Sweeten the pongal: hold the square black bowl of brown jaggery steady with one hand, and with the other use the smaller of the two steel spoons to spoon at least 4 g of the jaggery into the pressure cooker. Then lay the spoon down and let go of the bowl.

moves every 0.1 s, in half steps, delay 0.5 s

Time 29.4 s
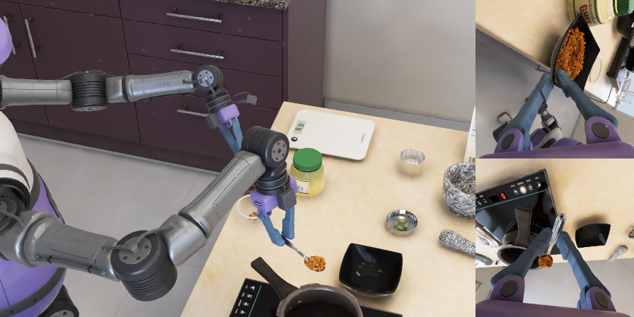C540 R514781512514597481578501562011e449745469 L492819626537573442540431439006e392788661

R509496469513510480500
R506498483517506477500
R502500492520502476500
R498500498521500472500
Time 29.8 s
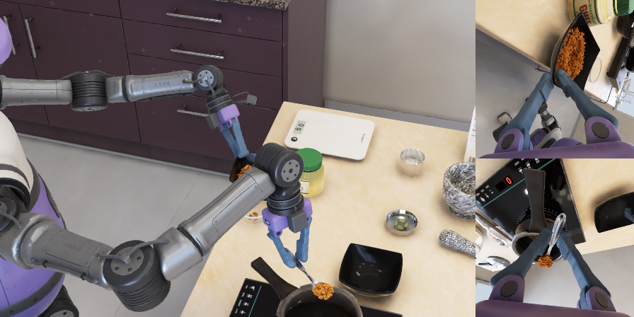C540 R518779497516597481587495548011e446746463 L492819626537573442540431439006e392788661

R498500500521500470500
R500498500521500472500
R500498500523500472500
R500498500523500472500
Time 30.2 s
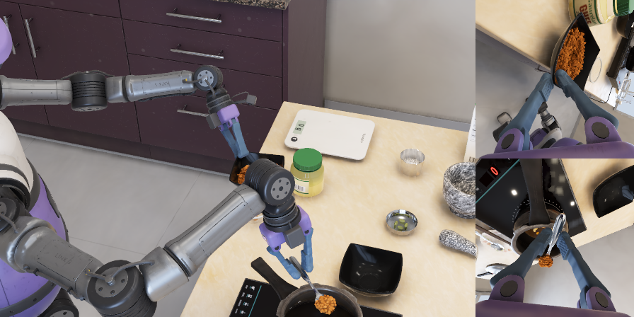C540 R520779493531595491587475542011e439749454 L492819626537573442540431439006e392788661

R500498500521502472500
R500496500521502472500
R500496500521502470500
R500496498523504470500
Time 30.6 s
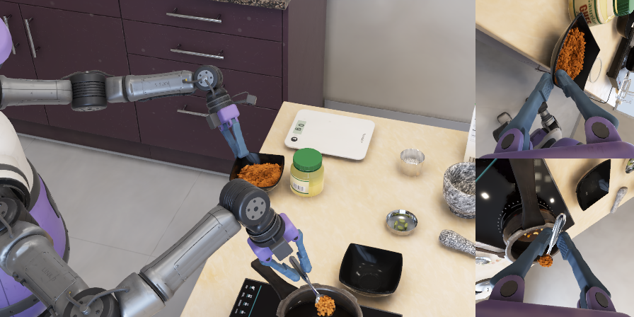C540 R519778493551586506579450536011e429754444 L492819626537573442540431439006e392788661

R500496498523504472500
R500496500521504472500
R500496500518504473500e462518485 Le500502500
R498496498518502475500
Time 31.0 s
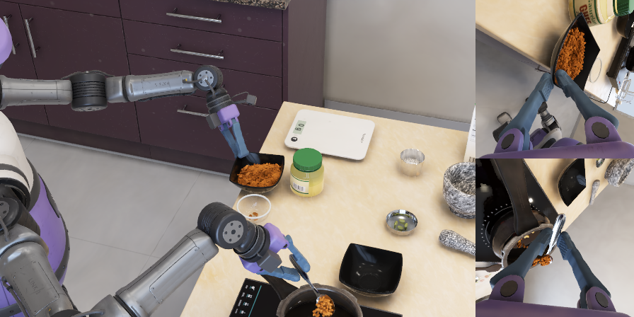C540 R519778493569570517566429525011e419758437 L492819626537573442540431439006e392788661

R500494498515502481500
R498498500511502486500
R500498500508500490500
R500500500506500493500
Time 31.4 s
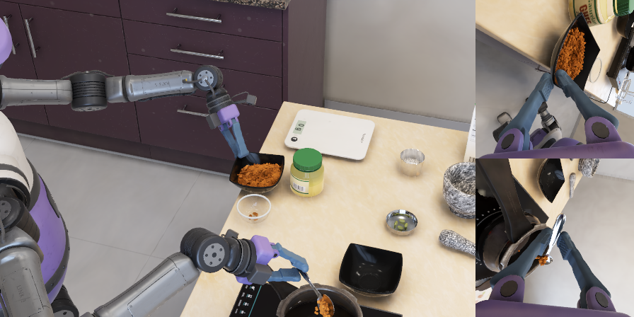C540 R519777492581553524552415512011e411760434 L492819626537573442540431439006e392788661

hold
hold
hold
hold
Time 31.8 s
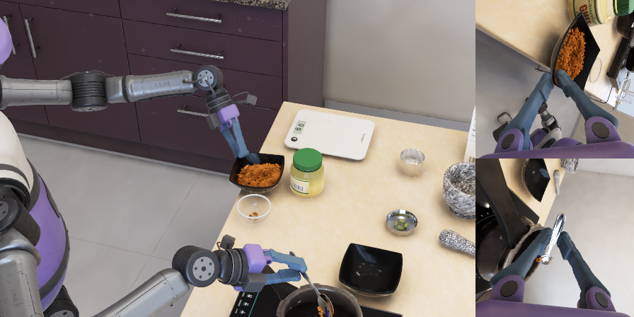C540 R519776492588538528539408501011e405763431 L492819626537573442540431439006e392788661

hold
hold
hold
hold
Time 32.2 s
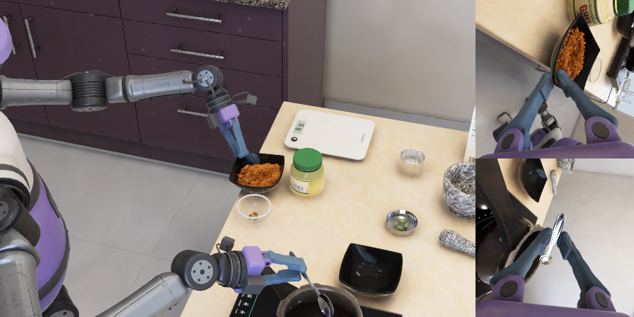C540 R519776492589536528538408500011e405763431 L492819626537573442540431439006e392788661

hold
hold
hold
hold
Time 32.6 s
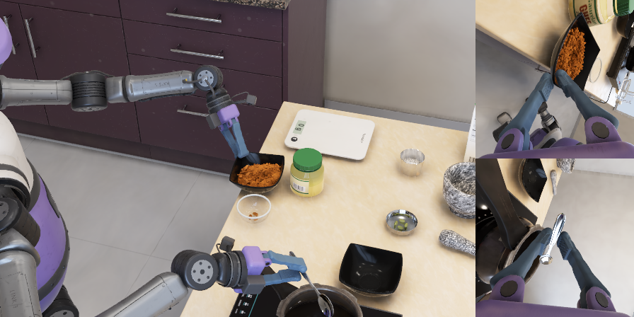C540 R519776492589537528538408500011e405763431 L492819626537573442540431439006e392788661

hold
hold
hold
hold
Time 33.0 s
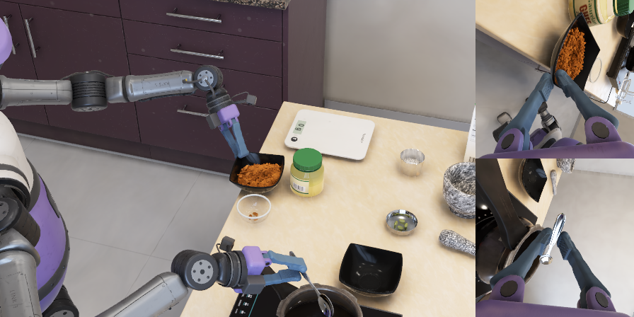C540 R519776492589537528538408500011e405763431 L492819626537573442540431439006e392788661

hold
R500498500498500502500
R500498500494500507500
R500496500489498514500
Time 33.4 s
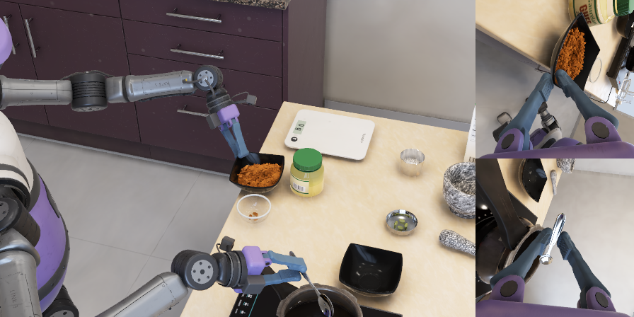C540 R519776492589537528538408500011e405763431 L492819626537573442540431439006e392788661

R500494500485496519500
R502494500482496525500
R500494502480496526500
R497492503479496528500
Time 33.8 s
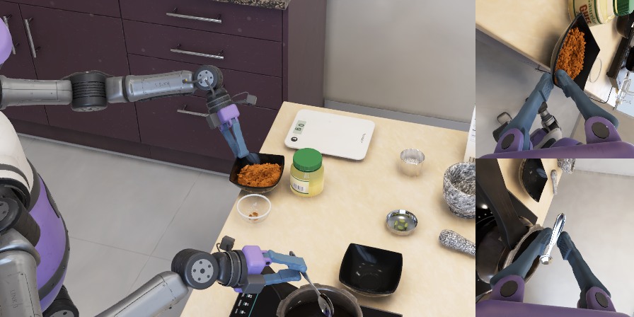C540 R519776492588539528540408502011e405763431 L492819626537573442540431439006e392788661

R495490505479498528500
R487486513484502527500
R476484525489506528500
R459480538493512529500
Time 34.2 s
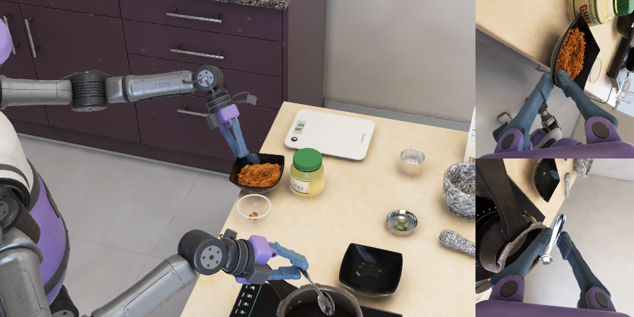C540 R519775492579557524555418515011e412761434 L492819626537573442540431439006e392788661

R446478549498518528500
R442484557500522527500
R443492561502524527500
R447504560500524527500e539472536
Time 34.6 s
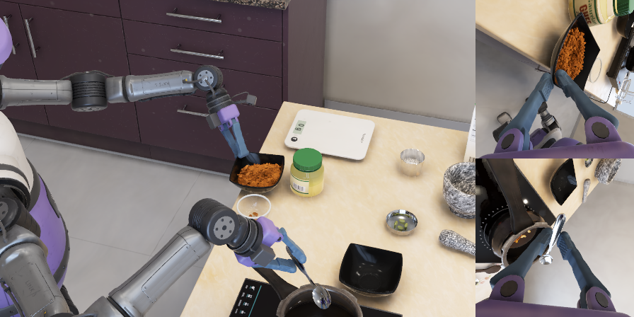C540 R516772495564575516571434523011e422757439 L492819626537573442540431439006e392788661

R452514557500524527500e537472537
R457524554499524524500
R461532553497526524500
R464538551496526526500
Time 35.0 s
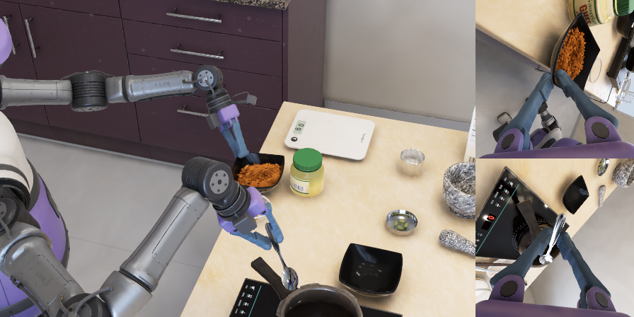C540 R504768507549587507586450511011e431752446 L492819626537573442540431439006e392788661

R468544552497526524500
R470548551495526521500
R472554549493526521500
R477562546491526521500
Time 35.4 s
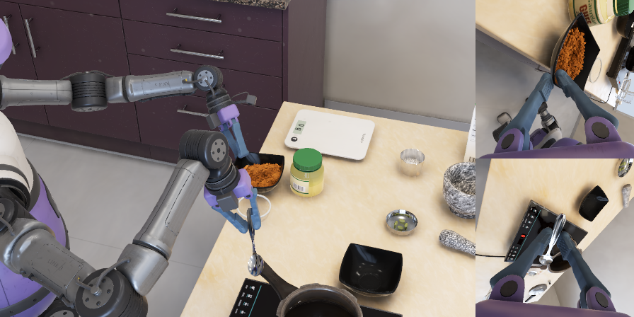C540 R494773520532595498594468494011e440747455 L492819626537573442540431439006e392788661

R484570544491526521500
R489580541492524519500e529516552
R494588538490522516500e527516553
R496588534491522514500
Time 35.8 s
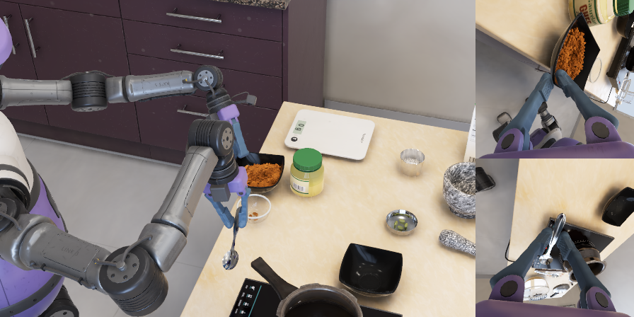C540 R487784531514598489596484476011e448747466 L492819626537573442540431439006e392788661

R498586528493520513500
R498580520496514509500
R499572514497508505500
R499558506
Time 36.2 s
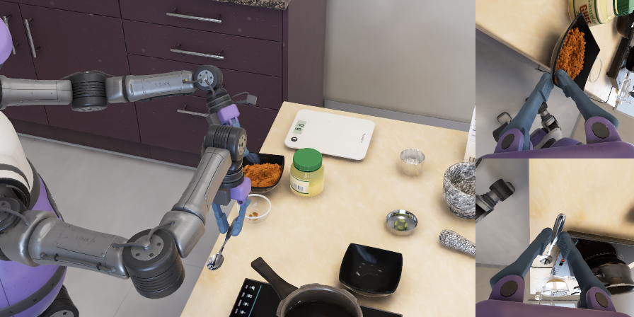C540 R485801540496598480591495459011e455750478 L492819626537573442540431439006e392788661

R500546502
R500532500500500500500
R500520500
R500512500
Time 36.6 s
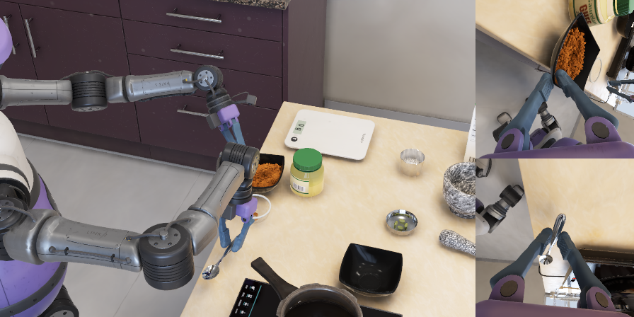C540 R484819545486596476586500448011e458757486 L492819626537573442540431439006e392788661

R500508500
hold
hold
hold
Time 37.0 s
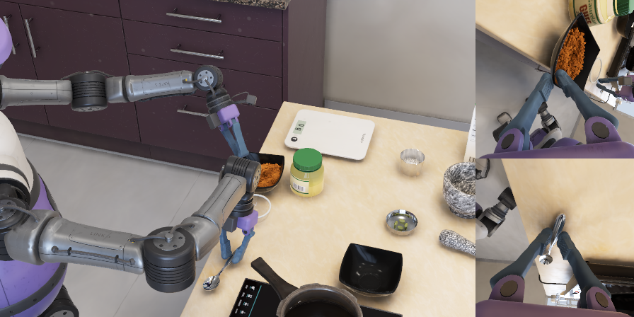C540 R484827545486596476586500448011e458761487 L492819626537573442540431439006e392788661

R500500500500500500519
hold
hold
hold
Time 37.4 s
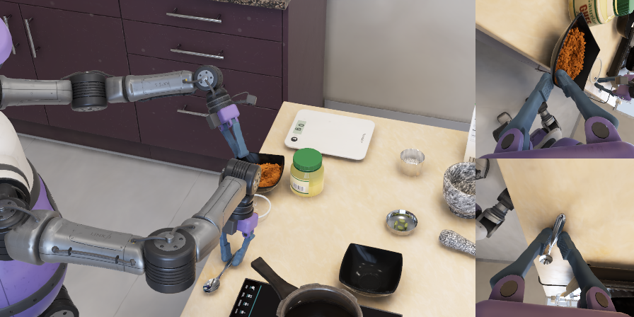C540 R484828545486596476586500448011e458761487 L492819626537573442540431439006e392788661

R500500500
hold
hold
hold
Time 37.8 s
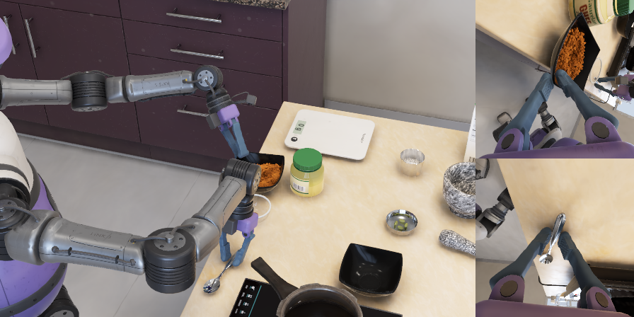C540 R484828545486596476586500448030e458761487 L492819626537573442540431439006e392788661

R500494500 L500498500500500500532
R500486500
R500472502
R499460506500500498500 L500498502
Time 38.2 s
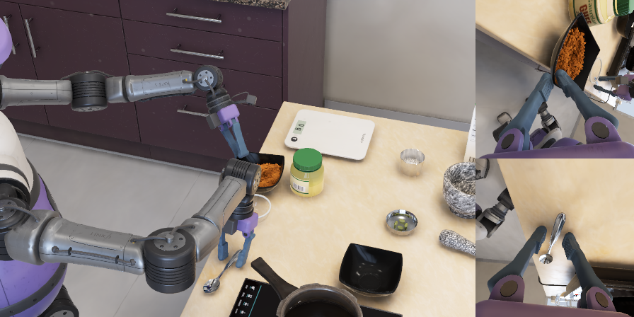C540 R484828545486596476586500448030e458761487 L492819626537573442540431439006e392788661

R498458518501496494508 L496492509
R497460538502494490500 L490482518
R494468562502492484500 L483472529
R492480580501488478500 L478462544
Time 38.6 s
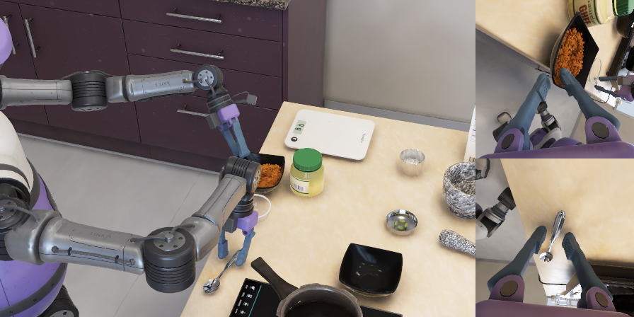C540 R484826545486596476586500448030e458760487 L492819626537573442540432439031e392788661

R489486592502486474500 L471454557
R490488598502486472500e508482574 L464452568
R492488599502486472500e504480581 L460454575
R492488599502486474500 L457458581
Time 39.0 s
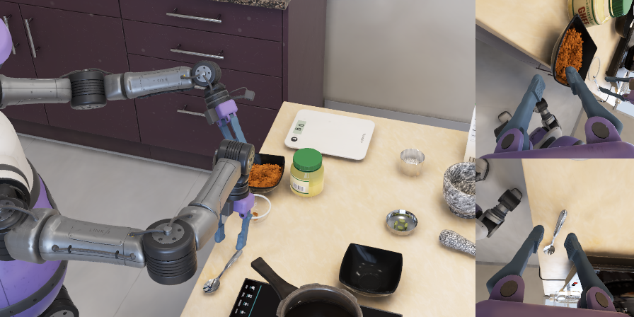C540 R483816554495597477587494452038e459756491 L490815630537573442540432439039e390788664

R490490598502486474500 L456466586
R490488598500486471500 L455470590
R490486598498486471500 L455474592
R490486598498486471500 L455478592
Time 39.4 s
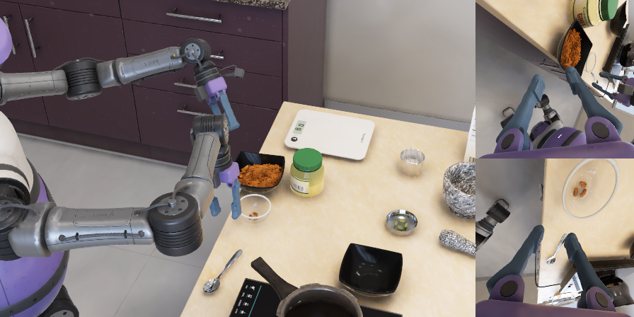C540 R481813575517596479589475461038e461752508 L482804645537573442540431439039e384785675

R492488590500486473500 L457480589
R492490580499488477500 L462482579
R494492562498492481500 L469486563
R495494542499494487500 L480490543
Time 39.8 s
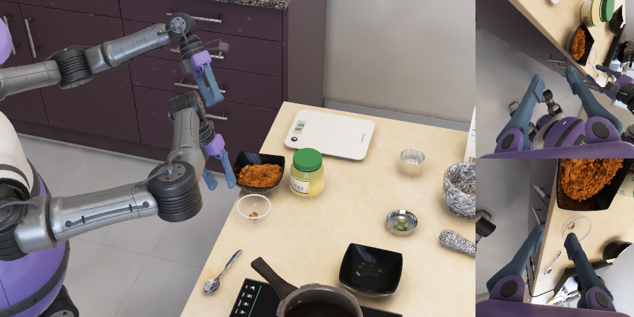C540 R479811597539590481585457471038e459750528 L472798665537573442540431439039e376782685

R499496522501496494500 L491494523
L496498507500500500500
hold
hold
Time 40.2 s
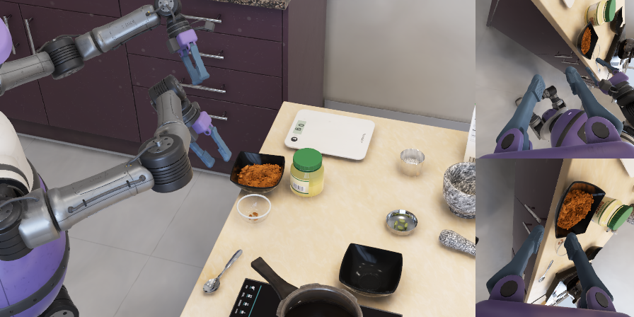C540 R477808615556582483579442478038e453749545 L464794682537573442539431439039e371779691

hold
R500500500
hold
hold
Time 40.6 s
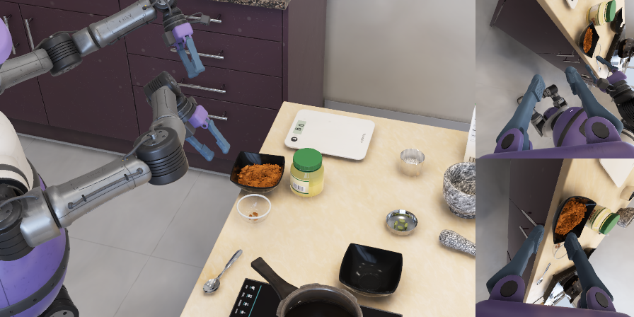C540 R477808618558580485577440479038e451749548 L462793685537573442539431439039e370778692

hold
R506510499
R513520497
R524532493498498500500 L502502500
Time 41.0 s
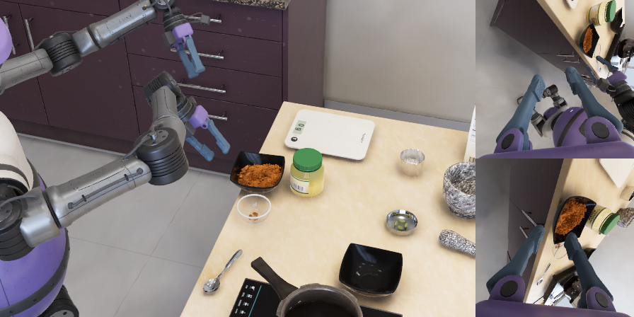C540 R477808618558580485577440479038e452749547 L462793685537573442539431439039e370778692

R533542491
R533544491500498500500
R528538492
R522528493
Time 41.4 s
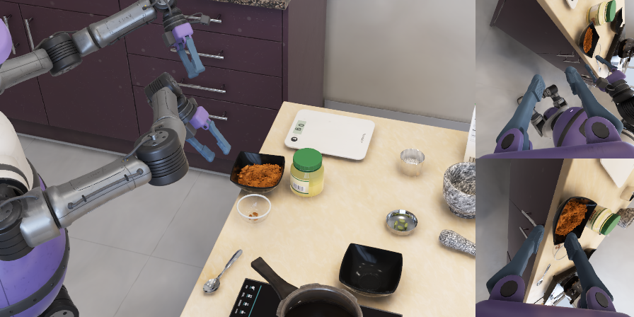C540 R479810617558580485577440479038e452750547 L462793685537573442539431439039e370778692

R515520495500500498462
R509512498
R504506501
hold
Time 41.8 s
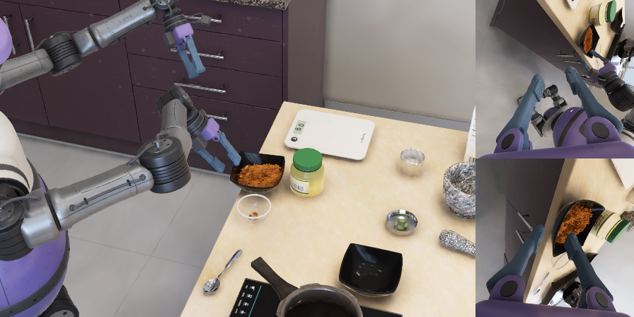C540 R485819615558580485578440481038e453755546 L462793685537573442539431439039e370778691

hold
hold
hold
hold
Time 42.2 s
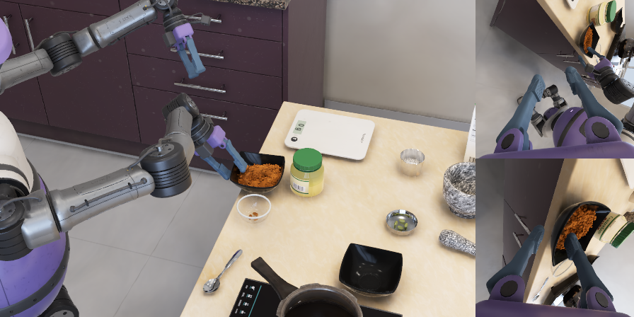C540 R488822615559579485577439481021e453757546 L462793685537573442539431439039e370778691

hold
R500498500500500500500
R498496498
R499490496
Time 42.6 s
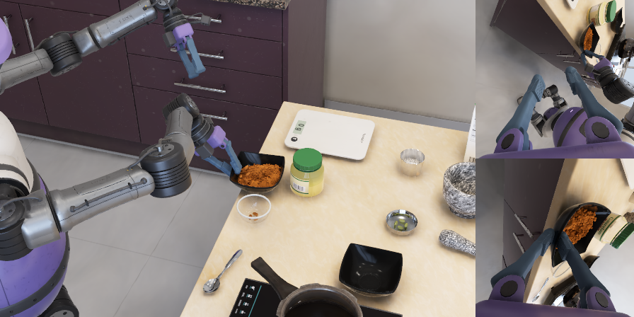C540 R488822615559580485577439481004e453757546 L462793685537573442539431439039e370778691

R499476494
R498462489
R497452485
R496448481
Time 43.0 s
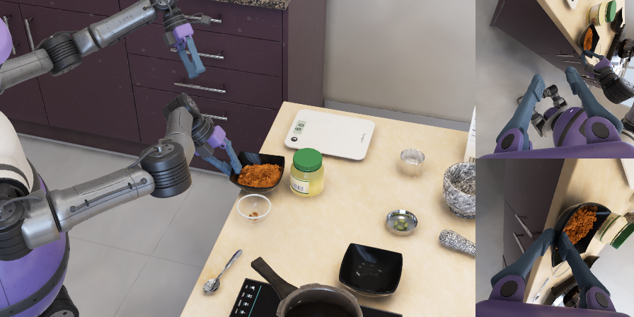C540 R488822615558580485578440481004e453757546 L463793685537573442539431439039e370778691

R494452472
R491458457498502498500
R489468440
R487480423500504500500
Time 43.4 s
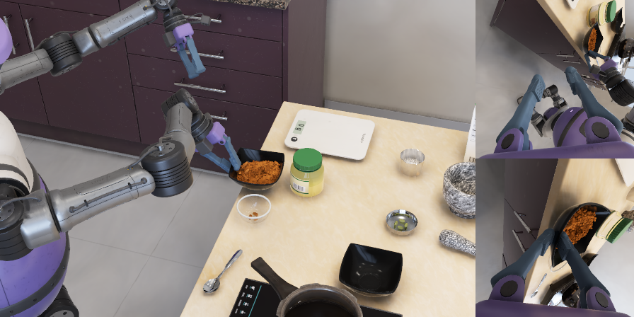C540 R487815612558580485578440481004e454753542 L462793685537573442539431439039e370778691

R483488412500504500500
R482490406
R484492406498504500500
R490494408e502488418
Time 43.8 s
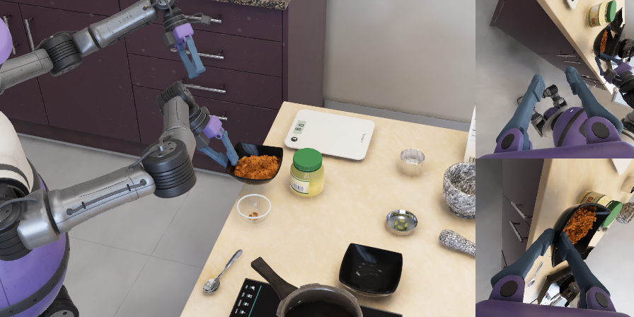C540 R485806603559580485577439481004e457746533 L462793685537573442539431439039e370778691

R506498411498504500500e498490420 Le503506497
R527500418498504500500e495496423
R547502427498504500500
R562502434500504498500
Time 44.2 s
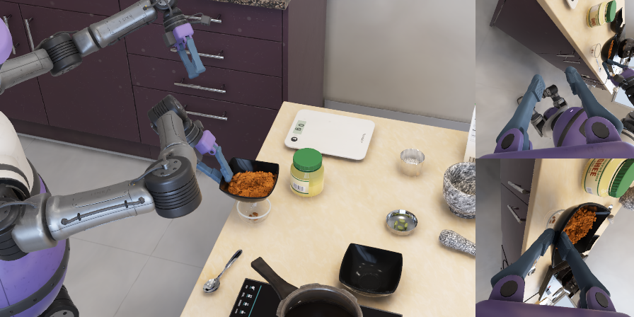C540 R482804583558580484577440479004e460744514 L462793685537573442539431439039e370778691

R570506436498504498500
R573506439498504498500
R570508442
R561514448500502498500
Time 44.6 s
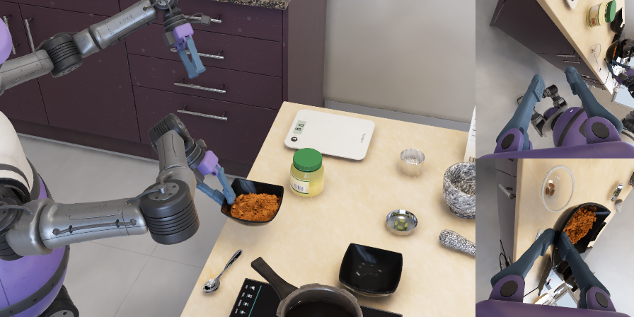C540 R487804565557580482577440477004e459743497 L463793685537573442539431439039e370778691

R549524458
R535534471498502498500
R523542481e500510498
R515544487
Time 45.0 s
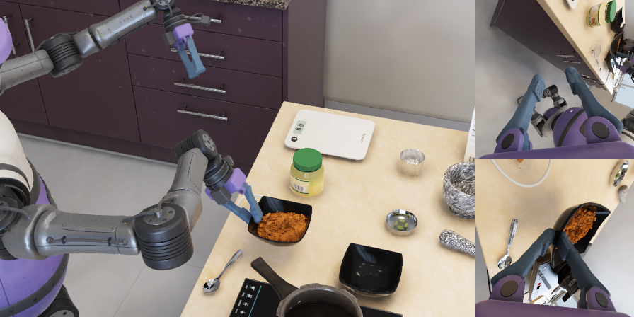C540 R501805553557580481576440475004e457745487 L463793685537573442539431439039e370778691

R510538492
R506532493
R503522497
R502510500
